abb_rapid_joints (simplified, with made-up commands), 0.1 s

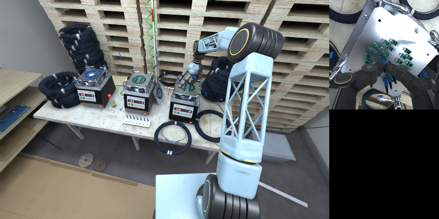R joints 17 47 22 76 -13 61 -99, 853 -40 327, -2 8 -100, -23 97 8, 0, tips 0 -12 175, 30 107 171, 0 10 177, -30 95 177. Torso joints 586. Base. Head -2 50. Camera 17 200 989, 65 -2 -76, -4 -100 0
MoveAbsJ [17.1,46.8,21.6,76.0,-12.8,61.1,-99.0], v10, fine, tool0;
g_MoveTo 0.0;
Set_thumb [0.0,-11.6,175.1];
Set_index [30.3,107.4,170.7];
Set_middle [0.0,10.0,177.2];
Set_ring [-30.3,94.6,176.5];
Set_torso [585.8];
Set_base [0.0,0.0,0.0];
Set_head [-2.1,49.6];

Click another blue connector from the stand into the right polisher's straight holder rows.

MoveAbsJ [17.1,47.5,21.4,76.3,-13.0,60.3,-99.0], v50, fine, tool0;
Set_thumb [0.0,-2.2,170.8];
Set_index [30.3,107.7,170.6];
Set_middle [0.0,-5.5,170.2];
Set_ring [-30.3,95.4,175.9];
